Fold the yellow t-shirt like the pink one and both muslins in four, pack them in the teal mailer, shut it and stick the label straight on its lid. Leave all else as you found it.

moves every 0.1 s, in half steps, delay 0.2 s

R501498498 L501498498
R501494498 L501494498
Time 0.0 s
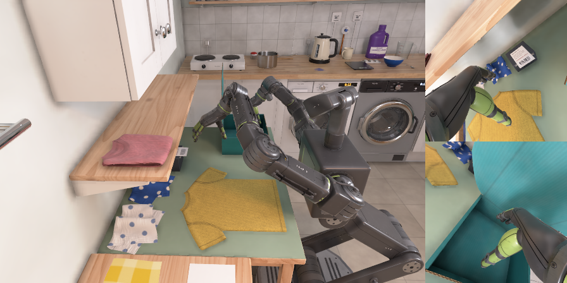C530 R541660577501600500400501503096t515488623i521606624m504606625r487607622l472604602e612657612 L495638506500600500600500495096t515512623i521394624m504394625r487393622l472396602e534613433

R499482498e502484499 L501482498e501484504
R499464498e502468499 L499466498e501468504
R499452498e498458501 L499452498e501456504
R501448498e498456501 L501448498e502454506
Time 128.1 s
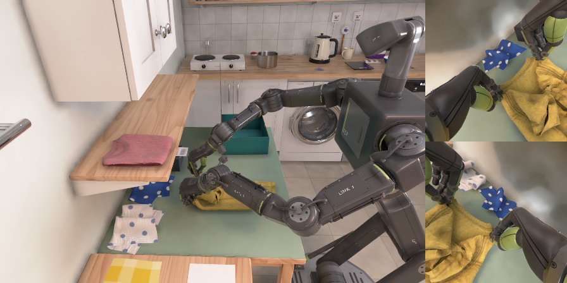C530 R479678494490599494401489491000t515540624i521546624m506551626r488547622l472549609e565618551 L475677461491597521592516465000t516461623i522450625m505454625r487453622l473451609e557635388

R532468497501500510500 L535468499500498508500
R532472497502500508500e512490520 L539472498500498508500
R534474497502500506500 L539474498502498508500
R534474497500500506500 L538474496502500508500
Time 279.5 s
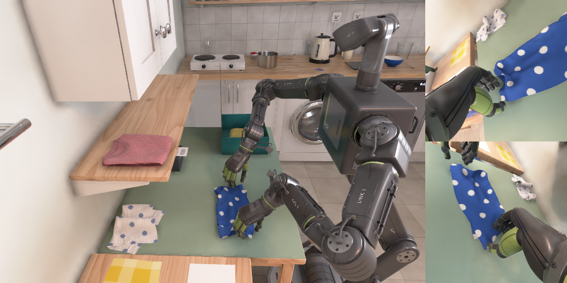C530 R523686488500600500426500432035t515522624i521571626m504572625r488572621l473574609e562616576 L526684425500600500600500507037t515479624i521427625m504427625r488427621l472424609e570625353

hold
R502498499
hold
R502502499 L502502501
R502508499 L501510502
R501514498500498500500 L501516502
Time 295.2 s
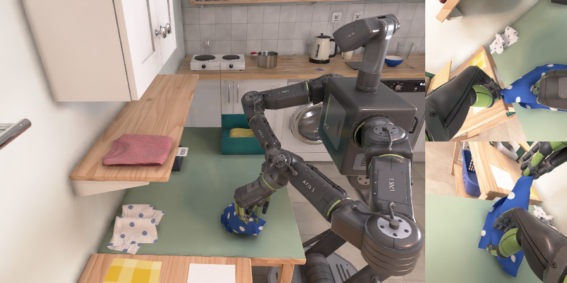C530 R539683437500600500436500423042t515519625i521575626m504576625r487576622l472578609e540613529 L522653412499600501600501497000t515458624i522448626m505456624r488453622l472451610e580602341

hold
hold
hold
R502506499
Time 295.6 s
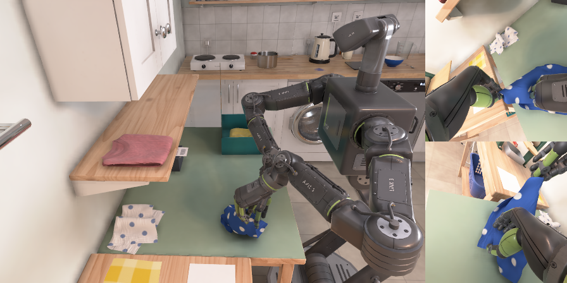C530 R539686435500600500441500419042t515519625i521575626m504576625r487576622l472578609e540614528 L522653412499600501600501497000t515458624i522448626m505456624r488453622l472451610e580602341

R505512495e501506489
R506514492e501506487
R504512493
R503508497
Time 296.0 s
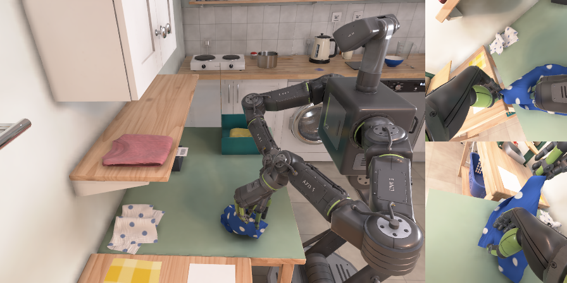C530 R540688435500600500441500419042t515519625i521575626m504576625r487576622l472578609e540615527 L522653412499600501600501497000t515458624i522448626m505456624r488453622l472451610e580602341

hold
hold
hold
hold
hold
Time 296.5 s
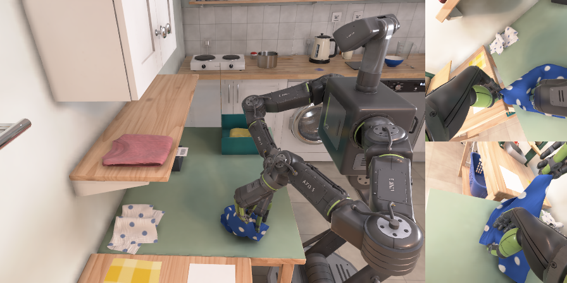C530 R540689433500600500441500419042t515519625i521575626m504576625r487576622l472578609e540616526 L522653412499600501600501497000t515458624i522448626m505456624r488453622l472451610e580602341

R502502501
R503504503
R503504503
R501504502
R501506502
R502506501
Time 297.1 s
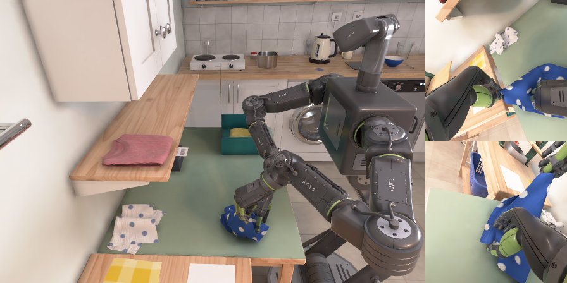C530 R540690434500600500441500419042t515519625i521575626m504576625r487576622l472578609e541617526 L522653412499600501600501497000t515458624i522448626m505456624r488453622l472451610e580602341

R502506501
hold
hold
Ri500501499
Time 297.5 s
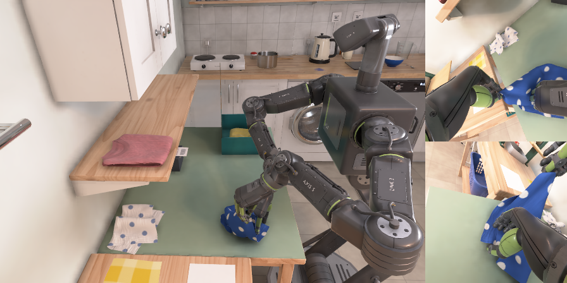C530 R540691433500600500441500419042t515518625i521575626m504576625r487576622l472578609e541618526 L522653412499600501600501497000t515458624i522448626m505456624r488453622l472451610e580602341

Rt501499499
hold
Rm499500500
hold
Rt500504501i500496501m500496501r500495500l500495500
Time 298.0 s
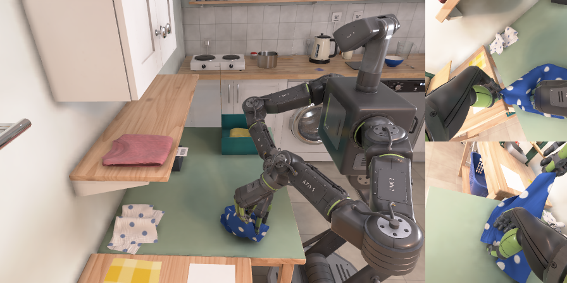C530 R540691433500600500441499419044t515517624i521576625m504575625r487576622l472578609e541618526 L522653412499600501600501497000t515458624i522448626m505456624r488453622l472451610e580602341

hold
Rt500505500i500496500m500496500r500495500l500495500
R501504504t500506500i500494500m500495500r500495500l500495500
Ri500494500m500495500r500495500l500495500
Rt501506500i500495500m500495500r500495500l500495500
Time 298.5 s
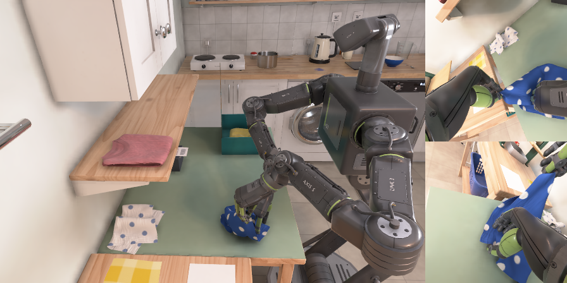C530 R540691433500600500441500419039t514518625i521572626m504572625r487571622l472573609e541618526 L522653412499600501600501497000t515458624i522448626m505456624r488453622l472451610e580602341

R501504504500502500500t501506500i500493500m500495500r500495500l500495500
Rt501507499m500495500r500495500l500495500
Rt500507499i500493499m500495500r500495500l501495500
Rt500506499i500493499m500496500r500495500l501495500
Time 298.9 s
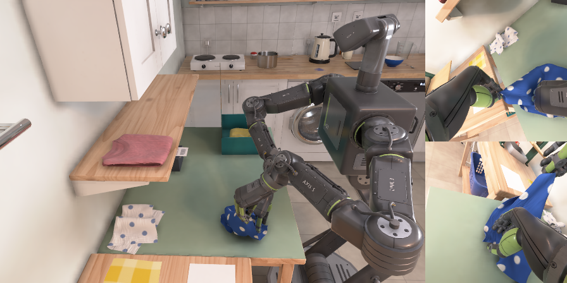C530 R540691433500600500441500419030t515522625i521566626m504566625r487564622l472566609e541618526 L522653412499600501600501497000t515458624i522448626m505456624r488453622l472451610e580602341

Rt500504500m500496500r500495500l500495500
Rt500504500i500496500m500496500r500495500l500495500
R503504503t500504500i500496500m500496500r500495500l500495500
Rt500505500i500496500m500496500r500495500l500495500
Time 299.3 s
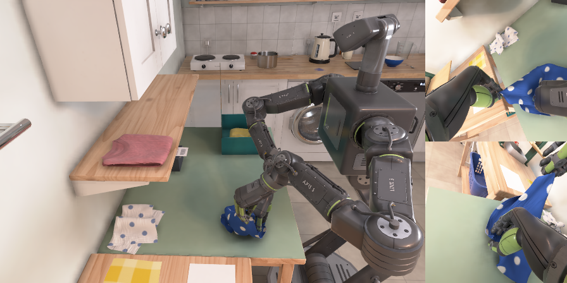C530 R540691433500600499441499419016t515529624i521558625m504561625r487558622l473560609e541618526 L522653412499600501600501497000t515458624i522447626m505456624r488453622l472451610e580602341

R501506502t500505500i500495500m500496500r500494500l500495500
Rt500506500i500495500m500496500r500494500l500495500
R501504504t500508499i500494499m500496500l500496500
Rt500509499i500494498m500496500
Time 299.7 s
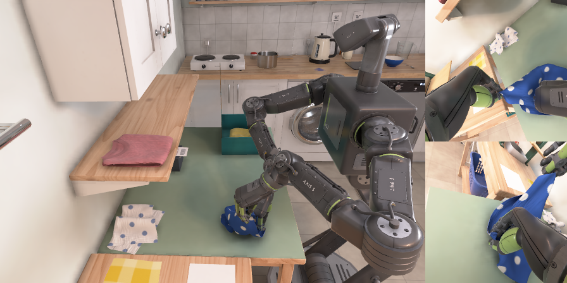C530 R540691433500600500441500419010t515530625i521554626m504556625r487552622l472553609e541618526 L522653412499600501600501497000t515458624i522447626m505456624r488453622l472451610e580602341

R499504502t501509499m500496500
Rt501509499i500497499m500496500
Rt501510499m500495500
Rt501514496i499496499m501498499r500499500
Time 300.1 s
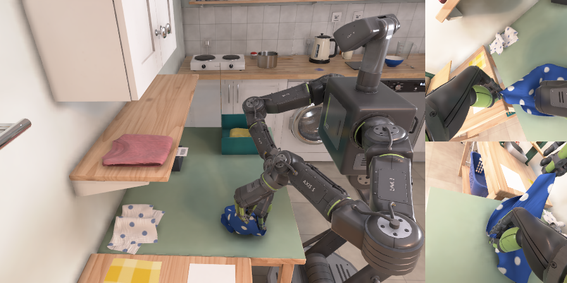C530 R540691433500600500441500419002t514533625i521549625m504552625r487548622l472549609e541618526 L522653412499600501600501497000t515458624i522447626m505456624r488453622l472451610e580602341

Rt503529488i498487494m501493496
R501504504t505542479i497479490m501489494
Rt506542477i498477488m501488494
Rm502490495
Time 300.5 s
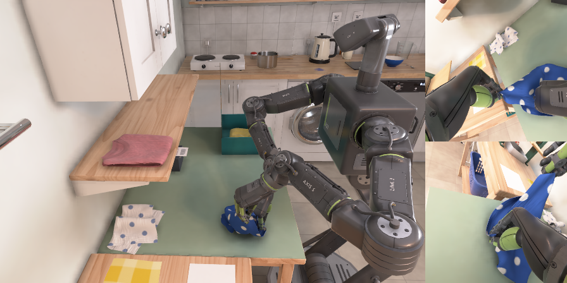C530 R540691433500600500441500419000t515537625i521550626m504550625r487547622l472549609e541618526 L522653412499600501600501497000t515458624i522447626m505456624r488453622l472451610e580602341

R501504502
R501504502
hold
R501504502
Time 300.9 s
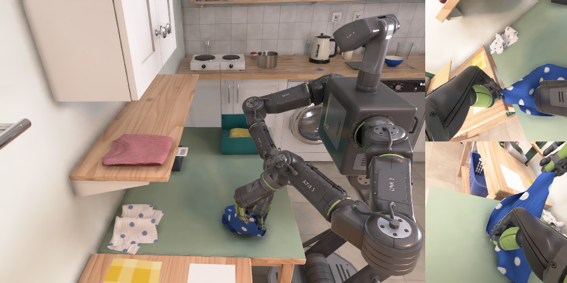C530 R540691433500600499441500419000t515539625i521551626m504548625r487546622l472549609e541618526 L522653412499600501600501497000t515458624i522448626m505456624r488453622l472451610e580602341

hold
R501504502
R500504500
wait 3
R501506502
R501504502
hold
hold
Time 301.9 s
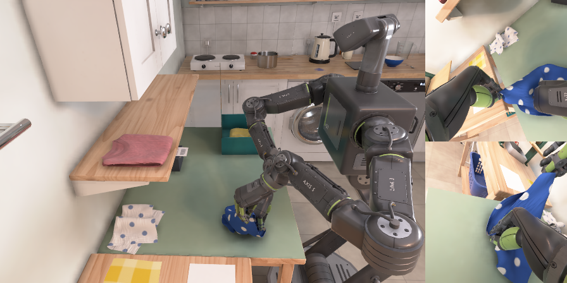C530 R540691433500600500441500419000t515539625i521551626m504548625r487546622l472549609e541618525 L522653412499600501600501497000t515458624i522448626m505456624r488453622l472451610e580602341

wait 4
R502490506500498500500 L501494502
R502474508502496499500 L501492502499500498500
R501462510500494500500 L502492501
R501460512500494500500 L502490501
R500464516500496500500 L504488501498502501500
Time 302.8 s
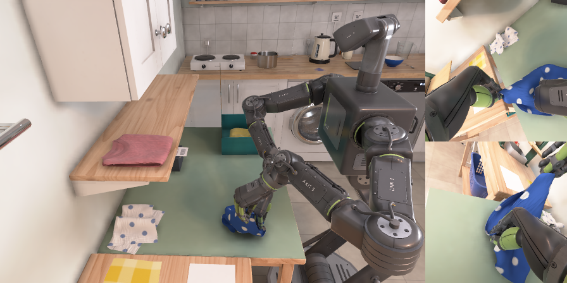C530 R540689433500600500442500419000t515540625i521551626m504548625r487546622l472549609e540616526 L522652412500600501600500497000t515458624i522448626m505456624r488453622l472451610e579602341

R501466520500494500500 L504486501
R500466523e496464522 L504486499500500500500
R498466523500496500500 L502488499
R499468521500494500500 L502488499
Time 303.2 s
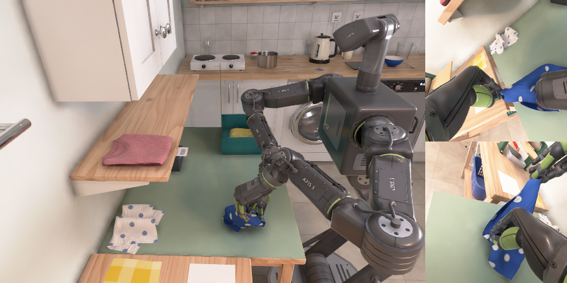C530 R539682437500600500445500416000t515540624i521551626m504548625r487546622l472549609e539610530 L522650412500600500600500496000t515458624i522448626m505456624r488453622l472451610e580601341

R499468521 L504486499
R498468523500496500500 L504486499
R499470521500496500500 L502488499
R501480512 L502492499
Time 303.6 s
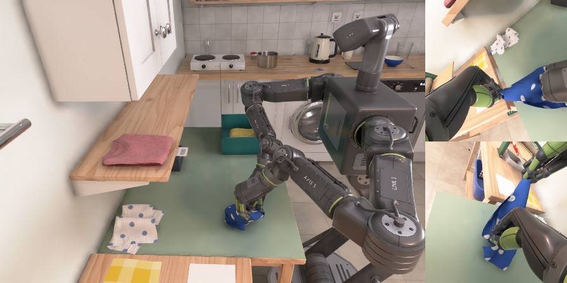C530 R539675441500600500448500415000t515540624i521551626m504548625r487546622l472549609e539603535 L522648411500600500600500496000t515458624i522448626m505456624r488453622l472451610e580600341

R502492506500498500500
hold
hold
hold
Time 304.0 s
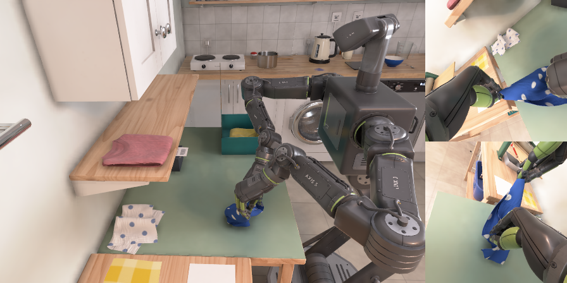C530 R538671444500600500450500413000t515540624i521551626m504548625r487546622l472549609e539600538 L522646411500600500600500496000t515458624i522448626m505456624r488453622l472451610e581600340

R501494504 L503496503
R499478513494498502500 L503488503
R498462521490494503500 L503480503
R495454526488492501500 L505476503
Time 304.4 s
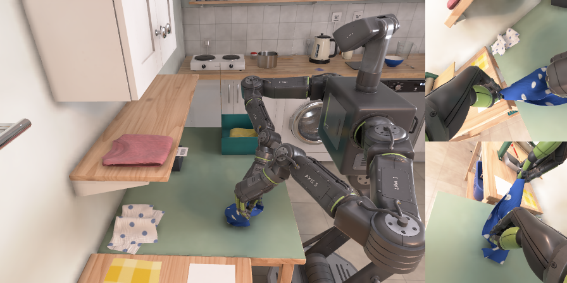C530 R538670444500600500450500413000t515540624i521551626m504548625r487546622l472549609e539599539 L522646411500600500600500496000t515458624i522448626m505456624r488453622l472451610e581600340

R495452526486492502500e514468546 L505476503e500496500
R494452524486492502500e516470543 L502476501e497494503
R494454524488492501500e518470543 L504478501
R497454526488492501500 L504478501
